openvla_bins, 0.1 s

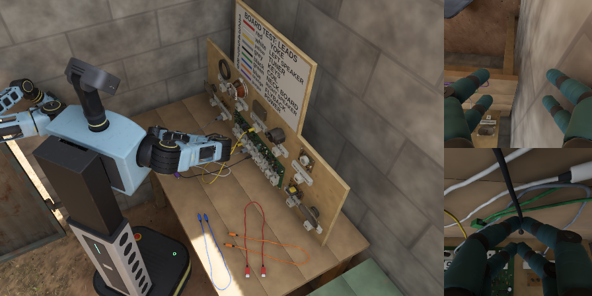R -154 -11 1702, 59 19 78, -54 -62 56, 0, tips 19 -3 132, 19 10 131, -19 4 132, -19 -7 132. L -722 -162 1642, 38 37 85, -58 -62 53, 65, tips 19 40 131, 19 -41 131, -19 -41 131, -19 40 131. Base. Camera 1318, 0 -66 -75

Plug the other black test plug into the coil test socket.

128 128 129 128 128 128 1 128 128 128 128 128 128 128 128 128 128 128 128 128 128 128 128 128 128 149 128 128 128 128 128 128 128 128 128 128 128 128 128 128 128
